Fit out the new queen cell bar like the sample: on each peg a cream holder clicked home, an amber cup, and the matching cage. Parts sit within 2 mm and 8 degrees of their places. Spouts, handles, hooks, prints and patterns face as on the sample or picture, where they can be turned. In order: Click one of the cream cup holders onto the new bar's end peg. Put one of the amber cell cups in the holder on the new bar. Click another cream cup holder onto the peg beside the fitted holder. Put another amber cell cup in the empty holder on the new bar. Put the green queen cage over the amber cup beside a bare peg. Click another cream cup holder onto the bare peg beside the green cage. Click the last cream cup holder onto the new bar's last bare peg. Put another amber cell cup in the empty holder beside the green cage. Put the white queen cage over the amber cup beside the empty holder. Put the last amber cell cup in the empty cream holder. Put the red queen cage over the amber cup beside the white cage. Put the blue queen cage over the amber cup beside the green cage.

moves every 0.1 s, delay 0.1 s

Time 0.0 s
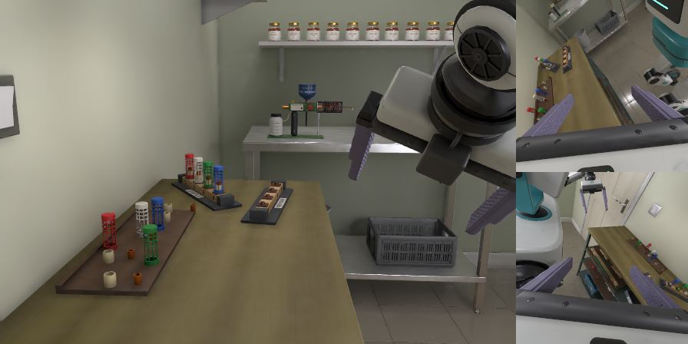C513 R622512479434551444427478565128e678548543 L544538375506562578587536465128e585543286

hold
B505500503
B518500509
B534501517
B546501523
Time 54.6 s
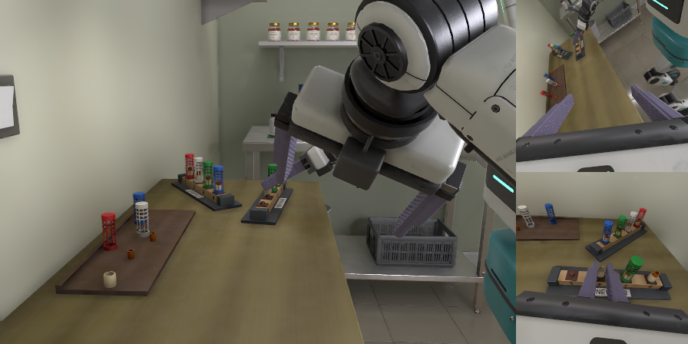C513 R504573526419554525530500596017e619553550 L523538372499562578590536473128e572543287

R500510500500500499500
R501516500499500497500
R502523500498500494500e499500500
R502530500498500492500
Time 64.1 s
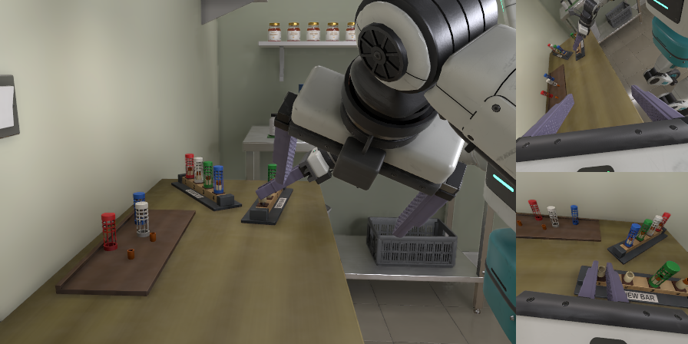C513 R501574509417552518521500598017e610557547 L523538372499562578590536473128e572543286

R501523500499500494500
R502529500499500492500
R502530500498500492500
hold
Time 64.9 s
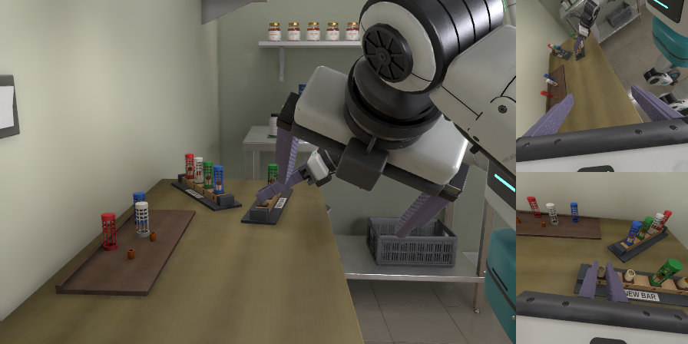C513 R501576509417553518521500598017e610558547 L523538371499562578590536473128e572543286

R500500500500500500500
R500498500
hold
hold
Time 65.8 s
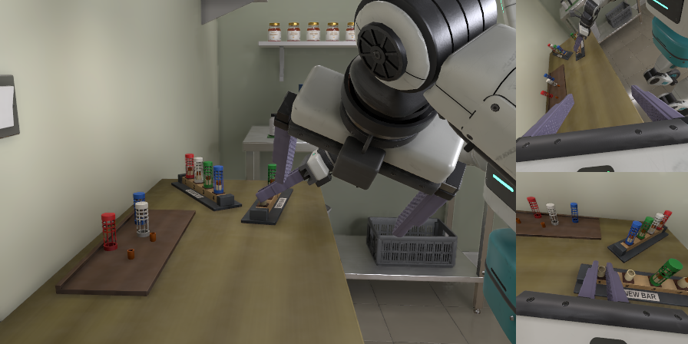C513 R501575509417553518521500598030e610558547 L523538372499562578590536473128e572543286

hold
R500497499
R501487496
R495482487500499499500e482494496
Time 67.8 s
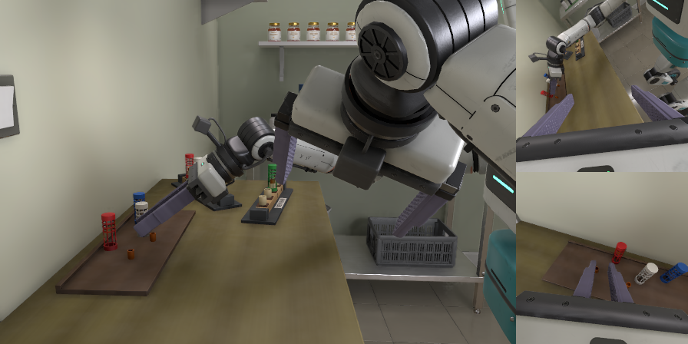C513 R443575444420559489486500599027e557553494 L523538372499562578590536473128e571544287

R489521497
R494514500
hold
hold
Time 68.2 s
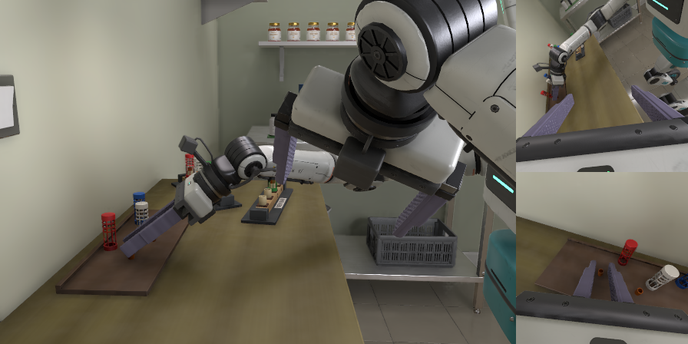C513 R440581443420559489486500599027e556555490 L523538372499562578590536473128e571544287

R500501501
R500501501
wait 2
R501500500
R501501500500500500479
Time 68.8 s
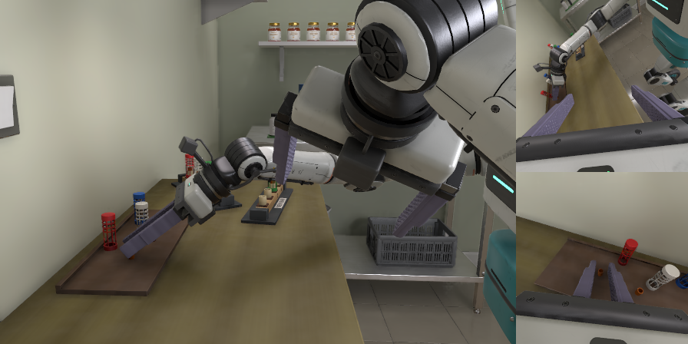C513 R440581443420559489486500599027e556555491 L523538372499562578590536473128e572544287

R501501500
hold
hold
hold
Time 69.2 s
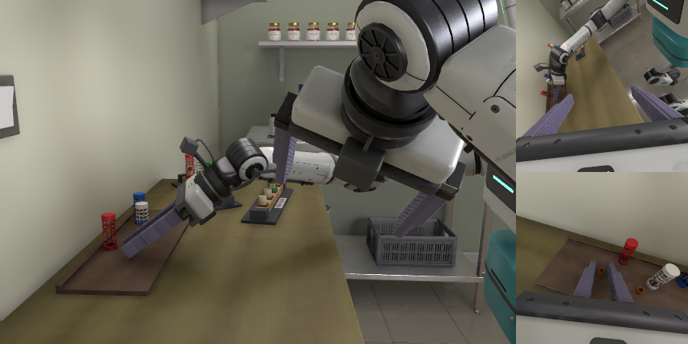C513 R441581443420559489486500599022e556556491 L523538372499562578590536473128e572544287

hold
R500498500
R501491502
R504483505
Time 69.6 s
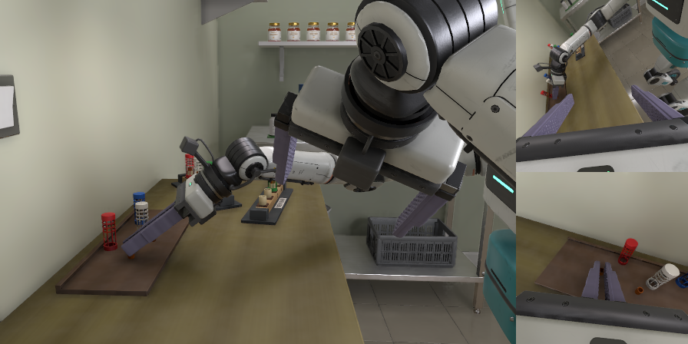C513 R441580443420559489486500599011e556555491 L523538372499562578590536473128e572544287

R513479516500501500500
R522479528500503500500
R528485537500506500500
R531491541500508500500
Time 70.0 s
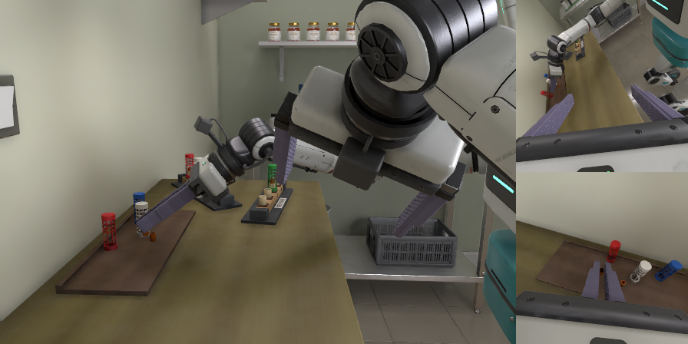C513 R448572452419558491489500599011e558554499 L523538372499562578590536473128e572544287

R533494542500508500500
R533495542500507499500
R533496542500507499500
R532496542499507499500
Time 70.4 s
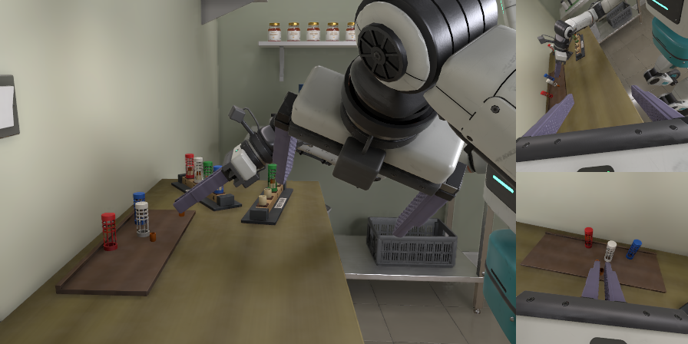C513 R462569470419558500500500600011e567556516 L523538372499562578590536473128e572544287

R532497542500507499500
R533496543500506499500
R533495543500506499500
R533496542500507499500
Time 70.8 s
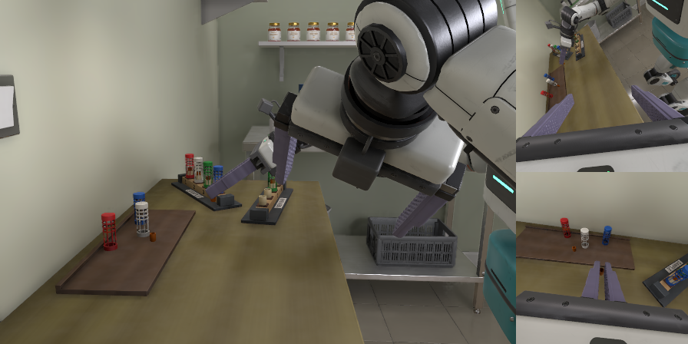C513 R478567491419558509511500599011e582556533 L523538372499562578590536473128e572544287

R532496542500507500500
R533496543500507500500e535493523
R533496542500508499500e535491521
R532497542500509499500e535492518
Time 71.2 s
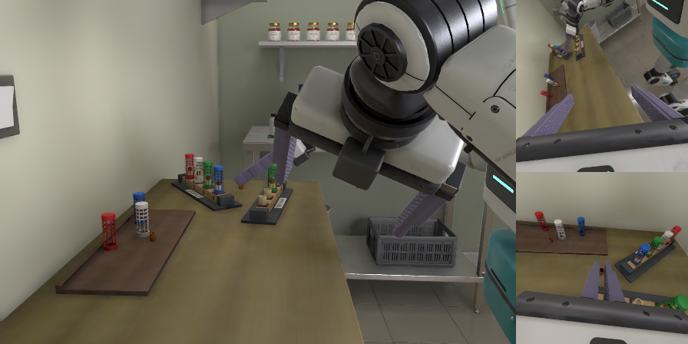C513 R492564509421558518522500598011e598554543 L523538372499562578590536473128e572543287

R531502540500508499500e537492516
R528506536500505500500
R519510524
R510512513
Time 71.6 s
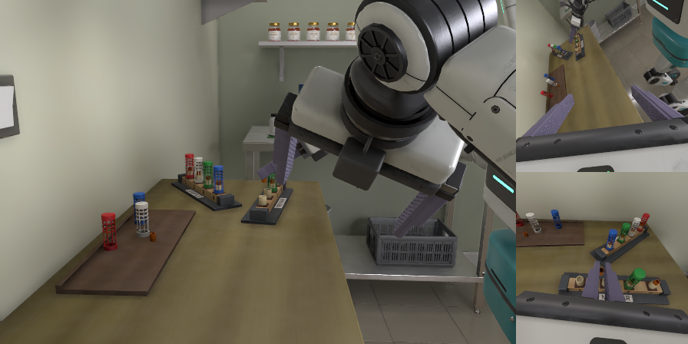C513 R504567524422558524529500596011e614551549 L523538372499562578590536473128e572543287

R504508505
R501503501
hold
hold
R499502501
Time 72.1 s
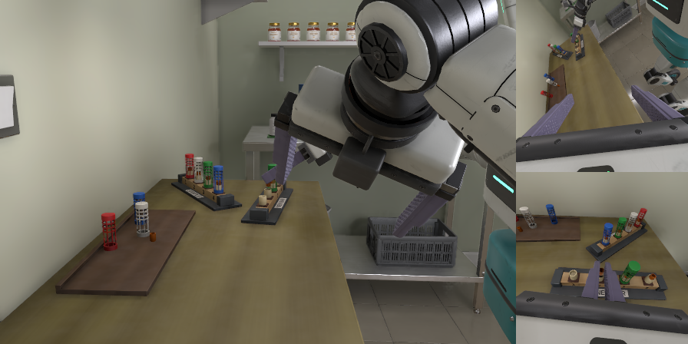C513 R505569525422559524529500596011e616551550 L523538372499562578590536473128e572543287

R498505501500500499500
R499506501
R500506500
R500507500
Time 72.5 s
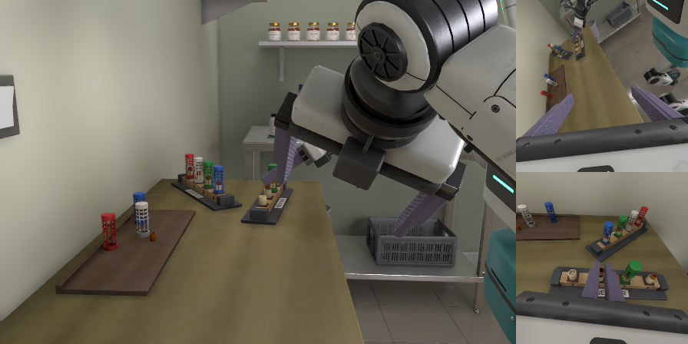C513 R504570525423559524529500596011e616552550 L523538372499562578590536473128e572543287

R500509500499500499500
R500510500499500498500
R500512500499500497500
R501512500
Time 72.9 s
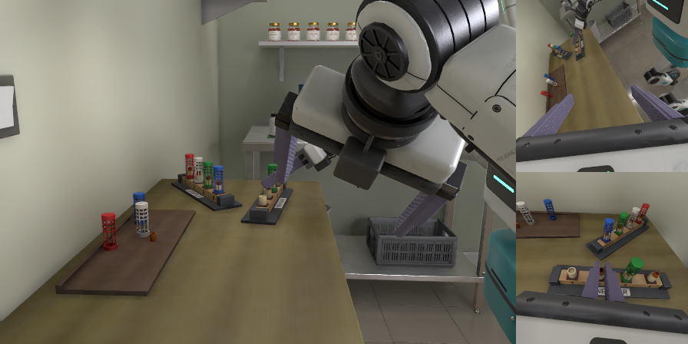C513 R504573525423559523529500596011e616552550 L523538372499562578589536473128e572543287

R501512500499500497500
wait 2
R500507500499500498500
R499502500500500500513
R499501500
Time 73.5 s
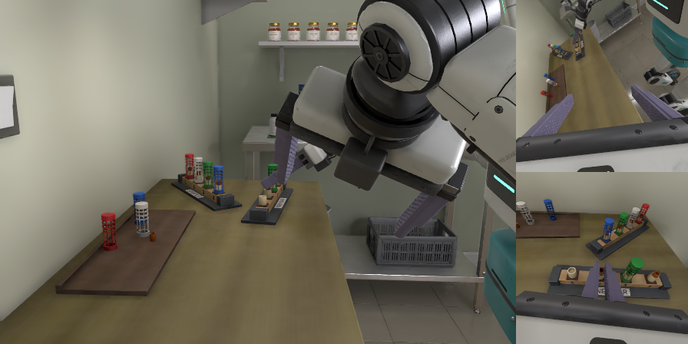C513 R504573525423559523529500596011e617552550 L523538371499562578590536473128e572543287

hold
hold
R500498499
R501491498
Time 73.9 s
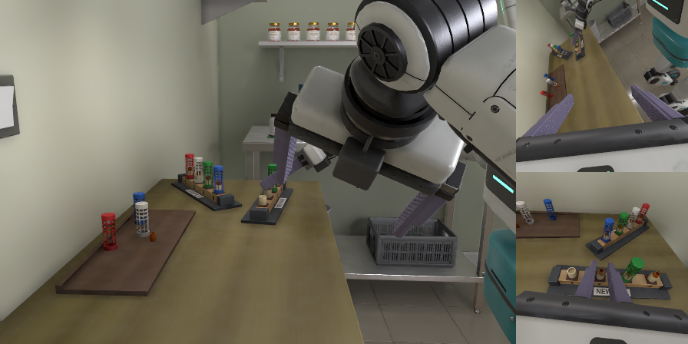C513 R504573525423559524529500596024e616553550 L523538372499562578590536473128e572544287

R500484495500500500518
R489480486500499501500
R476480476500497501500
R466485470500494500500
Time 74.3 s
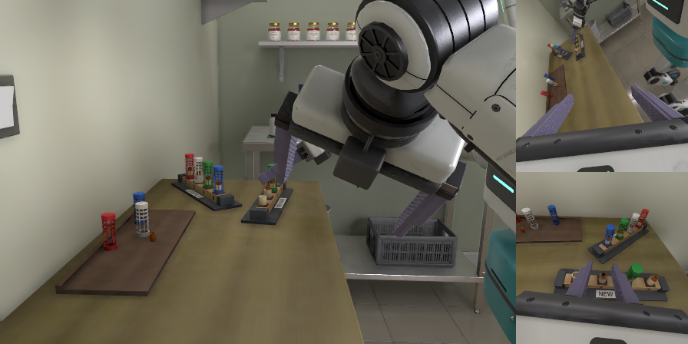C513 R501566521422559522528500596042e607553547 L523538372499562578590536473128e572543287

R461490468500492500500
R460494467500492501500
R460496467500493502500
R459496467500494502500
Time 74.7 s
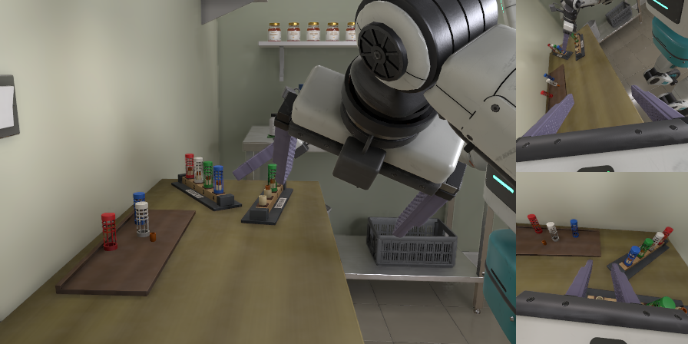C513 R486562509421559515519500598042e593554541 L523538372499562578590536473128e572543287

R459495467500494501500e466494476
R460495468501494501500e469494475
R460495468500493502500e470494473
R459497468500493502500e473495472
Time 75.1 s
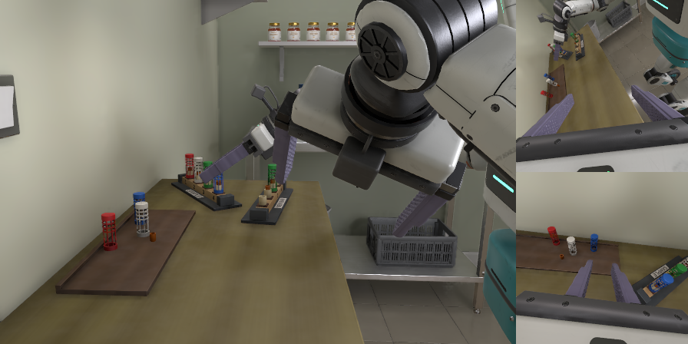C513 R469560494419558508509500600042e578552530 L523538372499562578590536473128e572543287

R459497468500493502500e474496469
R459498468500493502500e475494467
R461503471500493501500
R468512479
